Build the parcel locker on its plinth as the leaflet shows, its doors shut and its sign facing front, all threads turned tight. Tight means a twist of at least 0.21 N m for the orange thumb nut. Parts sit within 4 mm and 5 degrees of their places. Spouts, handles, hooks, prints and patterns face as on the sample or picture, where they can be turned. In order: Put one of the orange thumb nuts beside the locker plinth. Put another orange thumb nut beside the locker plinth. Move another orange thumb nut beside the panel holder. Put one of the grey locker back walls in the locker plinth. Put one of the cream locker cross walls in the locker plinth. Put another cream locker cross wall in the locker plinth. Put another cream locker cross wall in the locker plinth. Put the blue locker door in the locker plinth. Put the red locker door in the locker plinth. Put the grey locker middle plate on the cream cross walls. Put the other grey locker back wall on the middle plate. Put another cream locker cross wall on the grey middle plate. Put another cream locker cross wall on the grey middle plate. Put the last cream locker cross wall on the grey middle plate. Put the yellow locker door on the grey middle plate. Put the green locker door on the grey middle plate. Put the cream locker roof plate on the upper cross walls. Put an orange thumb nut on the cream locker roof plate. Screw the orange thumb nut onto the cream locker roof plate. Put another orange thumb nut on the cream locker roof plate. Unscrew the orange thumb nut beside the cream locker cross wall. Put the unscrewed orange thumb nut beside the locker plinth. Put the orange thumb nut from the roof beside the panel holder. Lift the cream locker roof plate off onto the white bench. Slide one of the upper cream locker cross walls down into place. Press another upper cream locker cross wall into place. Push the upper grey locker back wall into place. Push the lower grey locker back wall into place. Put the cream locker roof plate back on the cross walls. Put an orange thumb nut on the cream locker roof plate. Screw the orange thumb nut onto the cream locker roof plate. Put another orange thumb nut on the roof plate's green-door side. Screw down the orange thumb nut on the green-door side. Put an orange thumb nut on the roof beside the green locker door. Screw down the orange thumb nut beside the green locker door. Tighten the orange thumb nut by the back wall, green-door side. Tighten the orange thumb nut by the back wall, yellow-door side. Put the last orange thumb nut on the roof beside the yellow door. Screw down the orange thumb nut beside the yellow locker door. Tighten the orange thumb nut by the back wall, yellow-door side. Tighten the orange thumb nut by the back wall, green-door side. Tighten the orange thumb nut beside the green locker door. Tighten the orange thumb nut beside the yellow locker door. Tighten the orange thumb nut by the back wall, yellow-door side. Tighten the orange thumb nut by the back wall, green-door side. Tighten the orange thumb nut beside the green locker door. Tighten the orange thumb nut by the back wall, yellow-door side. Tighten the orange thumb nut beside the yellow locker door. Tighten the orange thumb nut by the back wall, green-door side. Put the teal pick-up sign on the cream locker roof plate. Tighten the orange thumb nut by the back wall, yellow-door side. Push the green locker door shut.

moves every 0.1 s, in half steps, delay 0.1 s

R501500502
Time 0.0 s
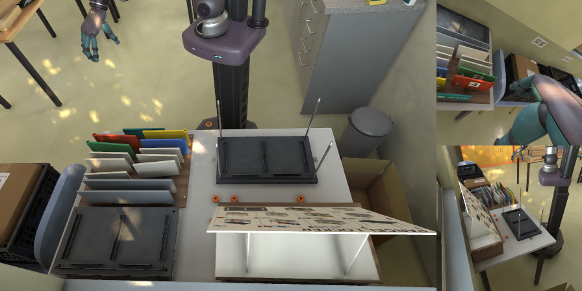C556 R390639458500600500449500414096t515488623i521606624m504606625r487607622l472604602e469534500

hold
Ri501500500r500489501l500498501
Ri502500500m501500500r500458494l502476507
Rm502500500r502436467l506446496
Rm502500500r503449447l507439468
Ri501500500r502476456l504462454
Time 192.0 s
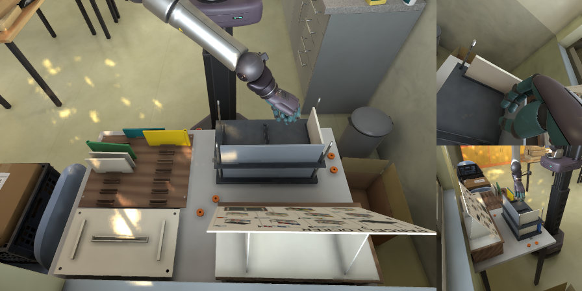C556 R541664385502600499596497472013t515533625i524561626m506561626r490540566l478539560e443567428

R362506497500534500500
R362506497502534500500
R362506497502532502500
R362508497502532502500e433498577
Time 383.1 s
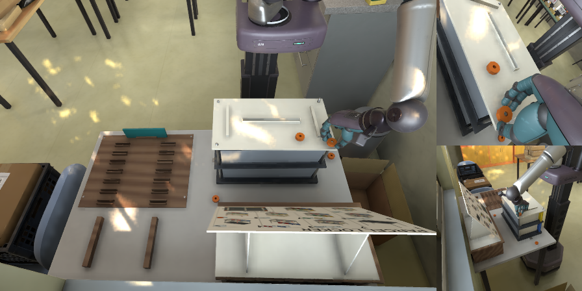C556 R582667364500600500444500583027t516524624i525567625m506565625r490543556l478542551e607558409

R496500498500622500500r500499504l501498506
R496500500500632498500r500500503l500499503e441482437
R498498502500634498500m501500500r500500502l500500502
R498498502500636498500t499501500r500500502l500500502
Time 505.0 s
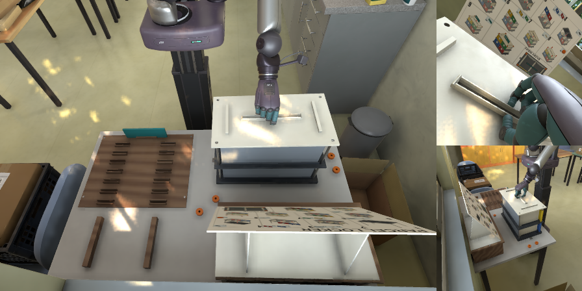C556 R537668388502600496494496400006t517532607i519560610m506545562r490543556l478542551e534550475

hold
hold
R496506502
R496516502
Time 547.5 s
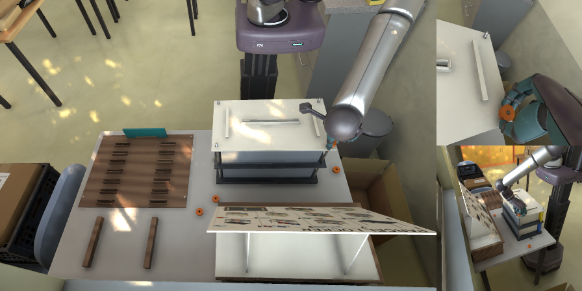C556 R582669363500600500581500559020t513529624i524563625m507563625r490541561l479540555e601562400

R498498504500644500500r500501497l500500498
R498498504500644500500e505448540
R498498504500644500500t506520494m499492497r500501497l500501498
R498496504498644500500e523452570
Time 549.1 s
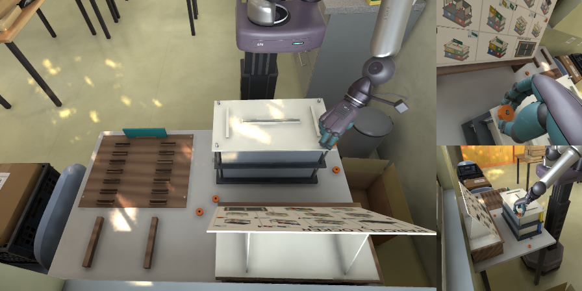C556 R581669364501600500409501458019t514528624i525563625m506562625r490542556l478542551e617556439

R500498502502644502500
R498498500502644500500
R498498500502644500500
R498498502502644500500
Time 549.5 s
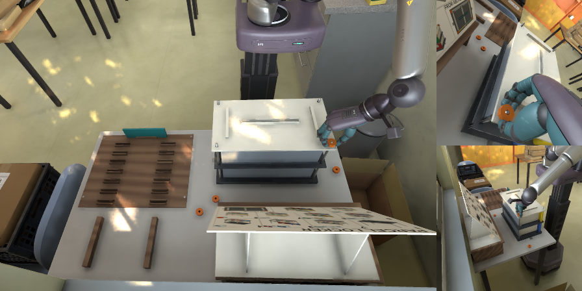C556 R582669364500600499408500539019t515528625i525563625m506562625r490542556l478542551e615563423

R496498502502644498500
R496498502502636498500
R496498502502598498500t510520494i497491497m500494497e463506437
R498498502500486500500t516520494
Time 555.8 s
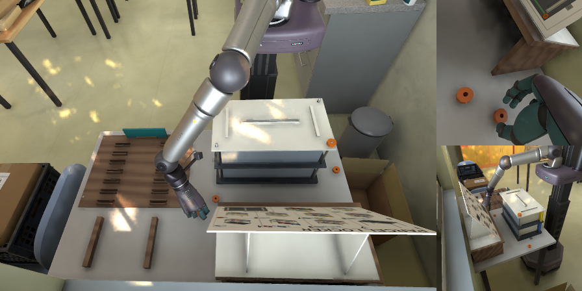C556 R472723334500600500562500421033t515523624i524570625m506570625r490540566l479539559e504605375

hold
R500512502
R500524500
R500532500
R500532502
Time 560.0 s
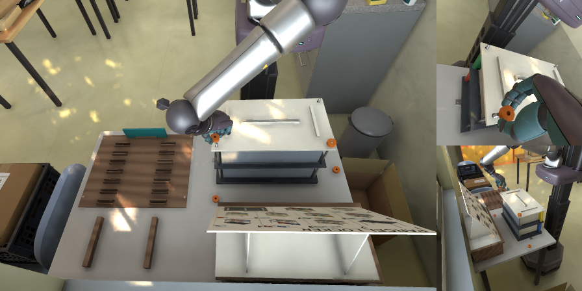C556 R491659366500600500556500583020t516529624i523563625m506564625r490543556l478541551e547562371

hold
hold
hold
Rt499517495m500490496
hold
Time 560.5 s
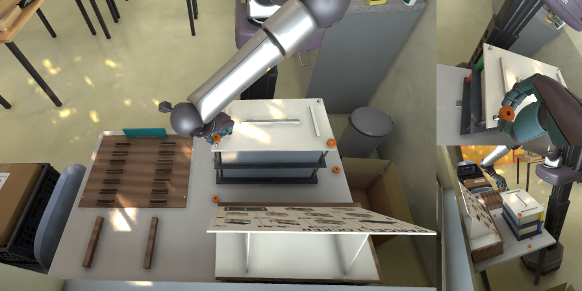C556 R491660367500600500555500584020t516529624i523563625m506564625r490543556l478541551e547562371

R498500502
hold
hold
R498502502
R498506502
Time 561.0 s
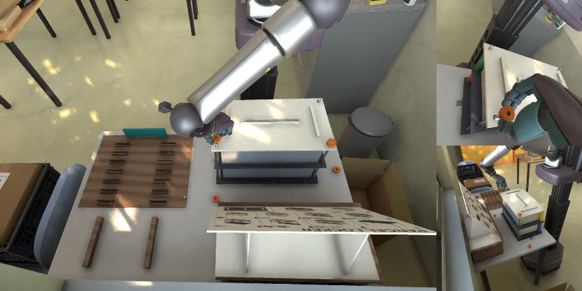C556 R491660367500600500555500584020t515529624i523563625m506564625r490543556l478541551e547563371

R498512502
R498514502
R498514502
R498512502
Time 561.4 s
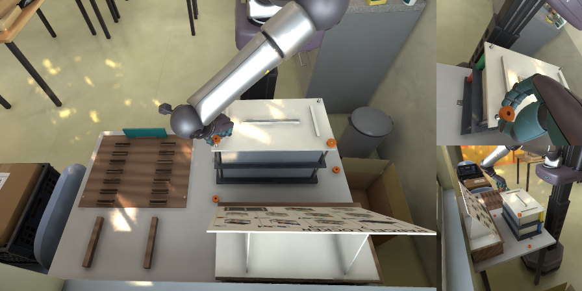C556 R491662367500600500555500584020t515529624i523563625m506564625r490543556l478541551e546564370

R500514502
R500514502i499494498m500489495
R500514502
R500514502
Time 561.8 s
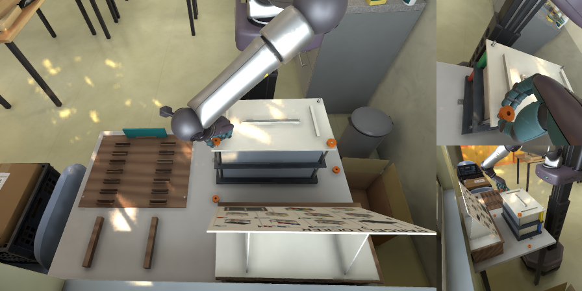C556 R491664367500600500555500584020t515529624i523563625m506564625r490543556l478541551e546565370

R500498502
hold
hold
hold
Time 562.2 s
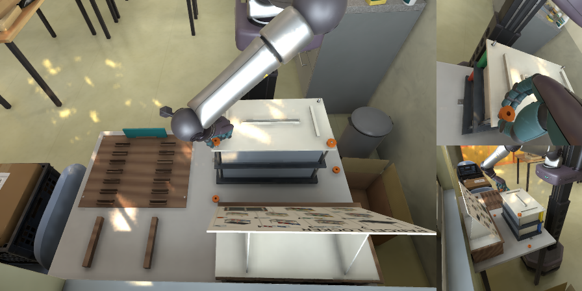C556 R491664367500600500555500584020t515528624i523562624m506564624r490543556l478541551e546565370

hold
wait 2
R500500502
Rt499512497i500498500m500492498
hold
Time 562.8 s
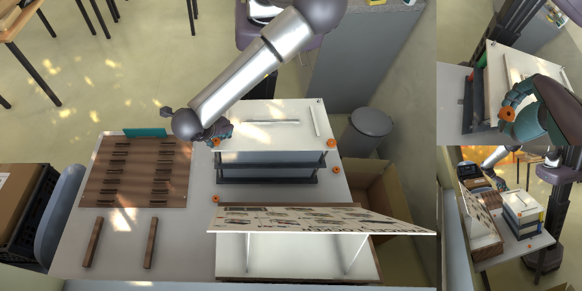C556 R491664367500600500555500584020t515528624i523562624m506564624r490543556l478541551e546565370

R502500502
Ri499496499m499491496
R502500504
R500500506
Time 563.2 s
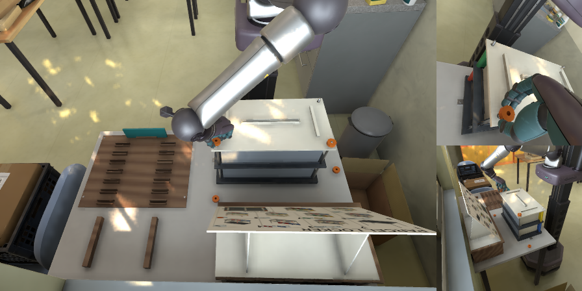C556 R491665367500600500555500584020t515528624i524563625m506564625r490543556l478541551e546565370

hold
R496500504t500514496
hold
R496500502m500491497
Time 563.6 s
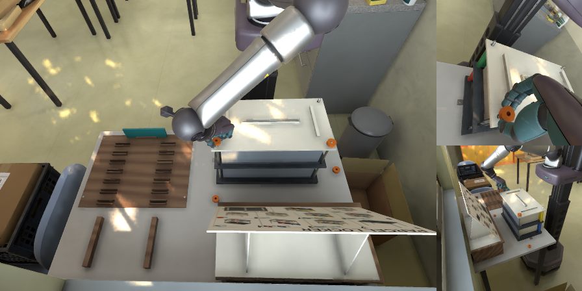C556 R491665367500600500555500584020t515528625i523563625m506564625r490543556l478541551e546565370

R498498500
Rt500515496i500496499
R498498500m500490496
R500500500
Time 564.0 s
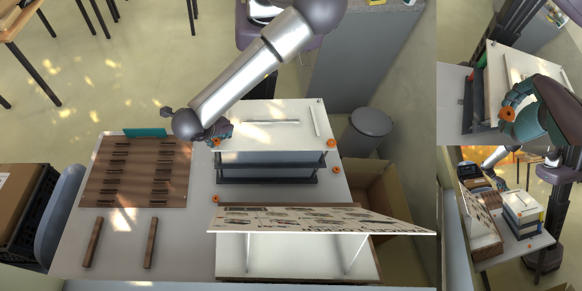C556 R491665367500600500555500584020t515529624i524563625m506565625r490543556l478541551e546565370

R502500500
R502500502
hold
hold
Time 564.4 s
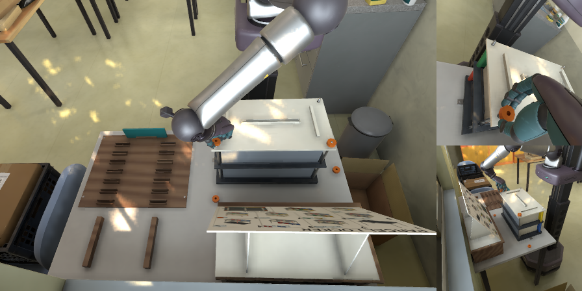C556 R491665367500600500555500584020t515529624i524563625m506565625r490543556l478541551e546565370

R498502504t501516495i499495498m499489495
R498504504
R498508504
R498510502
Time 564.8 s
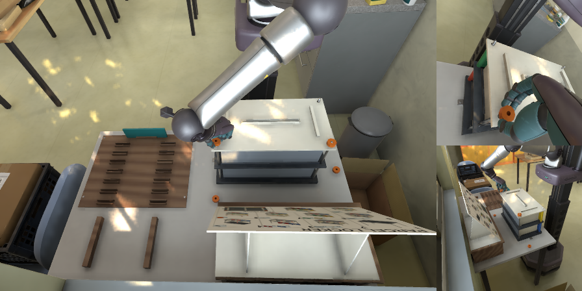C556 R491665367500600500555500584020t516529624i524562625m506564625r490543556l478541551e546566370

R498512502t500517495i499495499
R500512502
R500510502
hold
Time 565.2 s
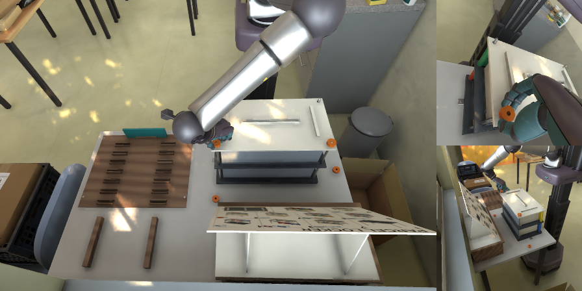C556 R491668367500600500555500584019t516529624i524562625m506564625r490543556l478541551e545567370

hold
hold
R500500500500510500500t500512497i499497499m500491497
R502500500500528500500
R502500500498566500500
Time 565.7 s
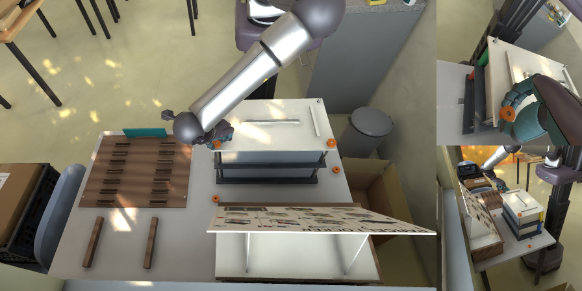C556 R491668367499600500557500582020t516529624i524562625m506564625r490543556l478541551e544567369

R502500500498602500500t500514496m500490496
R500500500498630498500t499516496i499495499
R500500500498640498500t499517495i499494498m500489495
R500500500498642498500t499518494m500488495
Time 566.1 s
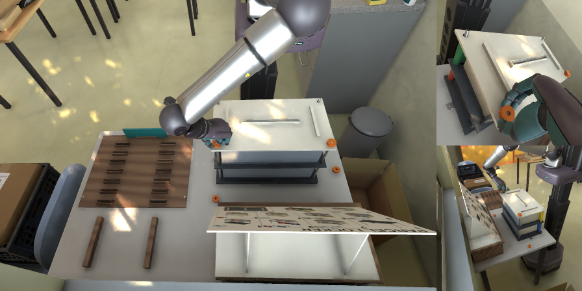C556 R491668367499600500593500537020t516529624i524563625m506564625r490543556l478541551e534564370

R500500500500642500500t499518495
R500500498500642500500
R498500498500642500500e496456516
R498500500498642500500
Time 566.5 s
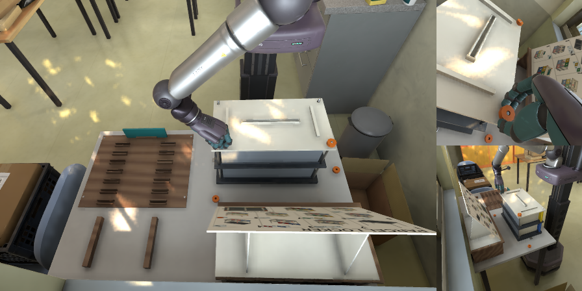C556 R491668367500600501590501457019t516529625i524562625m506564625r490543556l478541551e530557373

R498500500498642500500
R498500500498642502500e544452519
R498500500500642500500
R498500500500642502500e582460521
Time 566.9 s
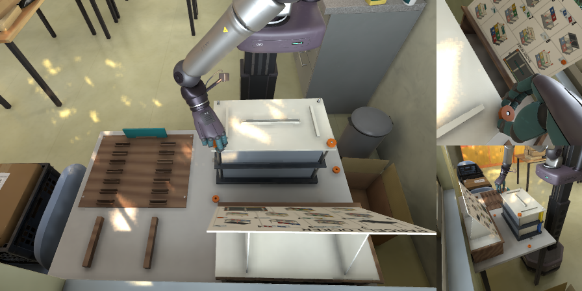C556 R491668366500600500529500404020t516528625i524562625m506564625r490543556l478541551e535549376

R496500502500642502500
R496498502500642502500e614472528
R496498502500644502500
R496500504500644502500
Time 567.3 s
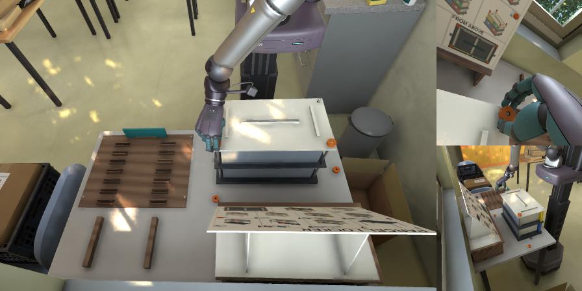C556 R491668366500600500449500414020t516528625i524562625m506563624r490543556l478541551e551543380

R496500504500644502500
R498500504500642502500
R500500504500642500500e604556512
R500500504500642500500
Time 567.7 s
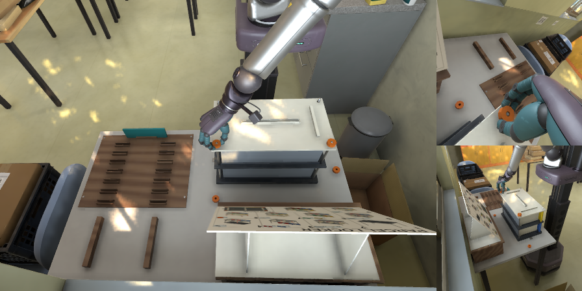C556 R491668366500600500402500480020t516528625i524561625m506563624r490543556l478541551e570547384

R500500502502642500500
R502498502502642500500e499572466
R502498502502642500500
R500498502502642500500
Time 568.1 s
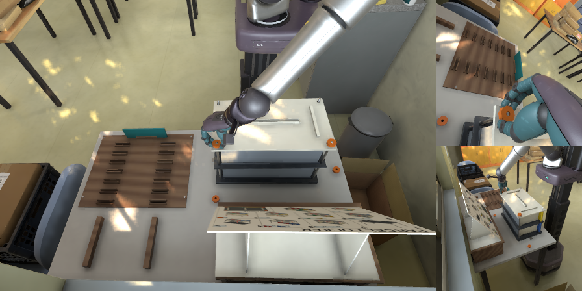C556 R491668366500600499414501551019t516528625i524562625m506563625r490543556l478541551e575556382

R500500502502642500500
R500500502502642498500
R500500502500642498500
R500498502500642498500
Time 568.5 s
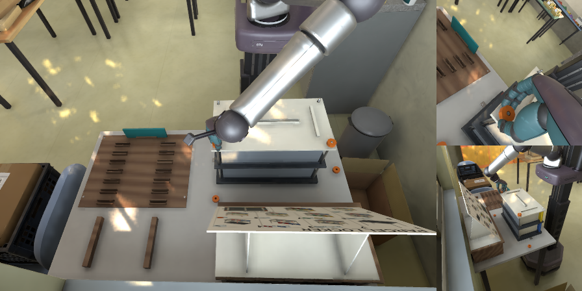C556 R491668366499600500489500599019t515529625i524562625m506564625r490543556l478541551e557565372

R502498502500634498500
R502498500500596498500
hold
Rt499516495i499496499m499489495
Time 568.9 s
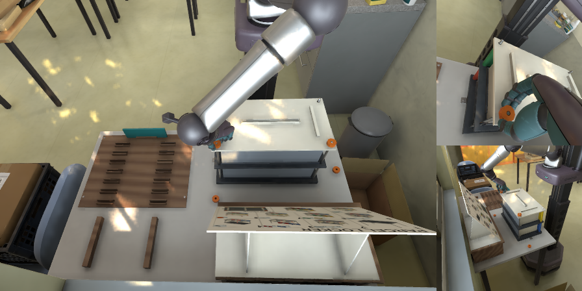C556 R491668367499600500553500585019t515529625i524562625m506564625r490543556l478541551e545566370

Rt500518494i499495499m499488495
hold
Ri499494498
R500498502500500500500i499493498m500487495
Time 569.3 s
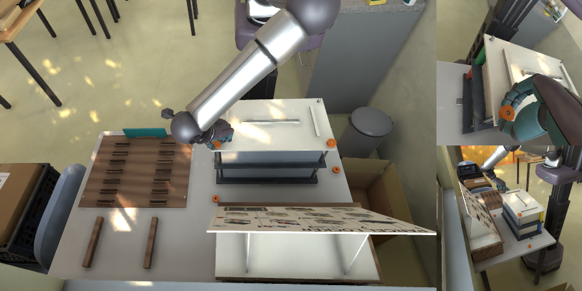C556 R491668366500600500559500581019t516530625i524563625m506565625r490543556l478541551e543565370

hold
hold
hold
R500498502500500500500
hold
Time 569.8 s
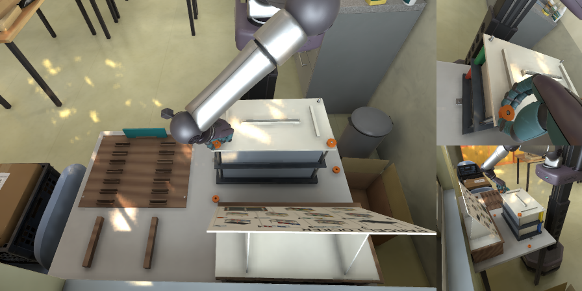C556 R491668366500600500560500580019t516530625i524563625m506565625r490543556l478541551e543566370

hold
hold
R500498502500496500500t498512497i499496499m500491497
R502498502498494500500t499504499i500499500m500497499
R502500502498490500500t500499500i500501500m500501500
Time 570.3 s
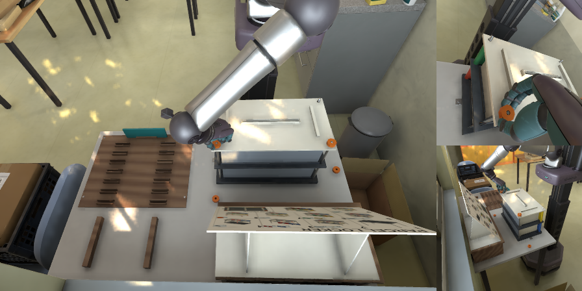C556 R491668366500600500560499580020t516529625i524563625m506565625r490543556l478541551e542566370

R502500500500480500500t500497500i500503500m500503500
R500500502500444500500t500494500i500505500m500505500
R500500502500404502500t499494500i499506500m500506500r500499502l501498503
R500498504500374502500t499497500i499505500m500503500r500498506l501498506
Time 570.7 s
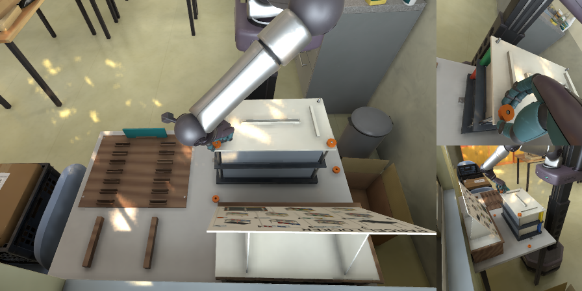C556 R491668366500600500537500593031t516524625i524568625m506570625r490543556l478541552e548565370

R500496502500360502500i499502500r500498504l500499504
R500496502500356500500m500499500r500498506l500499502
R498498502500356500500r500499505l500500502e611472546
R498498502502356502500
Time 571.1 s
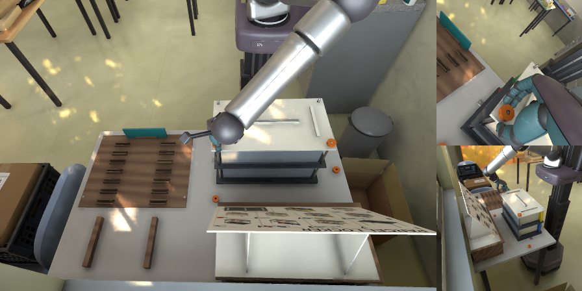C556 R491668366501600499469501595033t516523625i523570625m506571625r490540562l478539556e561562374

R498498502500356502500
R498496502500356502500r500500501l500500502
R498498504500356502500
R498498504500356502500
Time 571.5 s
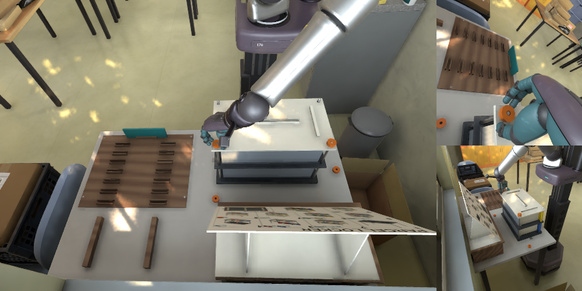C556 R491668366501600500405501532033t516523625i523570625m506570625r490540566l478539559e575553383

R498498504500356502500
R500498502500356502500e406444492
R502498500500356500500e386460482
R504498502498356500500
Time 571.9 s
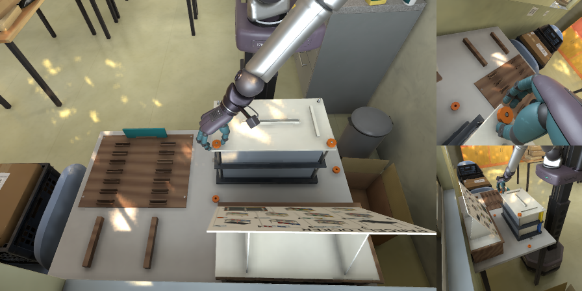C556 R490668366499600501412500452034t516522625i523570625m506570625r490540566l478539559e562543383

R506498502498356498500
R506500504498356496500t499502499e372514472
R504500506500356496500t499501499
R502500508500356496500e398536476
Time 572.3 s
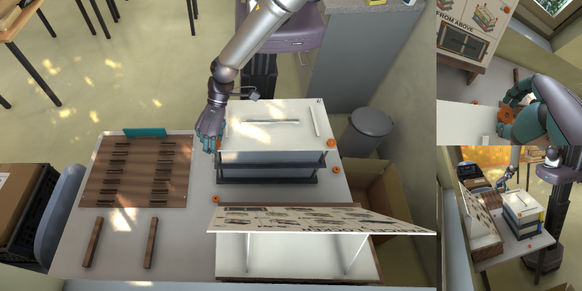C556 R491668366499600501476500403033t515522624i523570625m506570625r490540566l478539559e542544379

R502498508500356498500e416542479
R502498508500356498500t500501500e436548479
R500498508500356498500e452550479
R500498508500356498500e464552481
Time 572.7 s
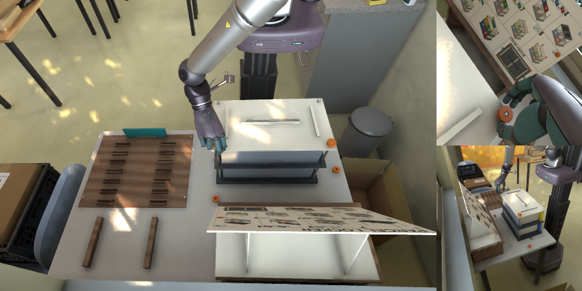C556 R491668366499600500555501417032t515523624i523570625m506570625r490540566l478539559e530551375

R500498506502356498500e482550482
R500498506502356498500
R500498506502358498500
R500498504502358498500
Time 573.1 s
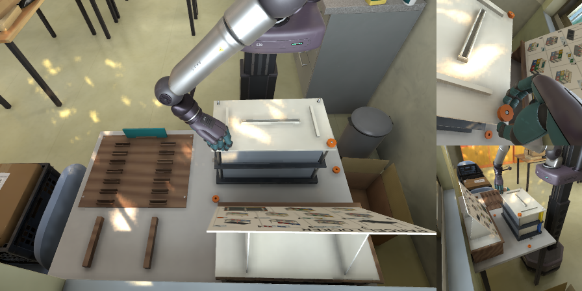C556 R491668366499600500599501485032t515524624i523570625m506570625r490540566l478539559e529559372

R500500502502358498500
R500500502500358500500e562534487
R500500502500360500500
R500498502500360500500
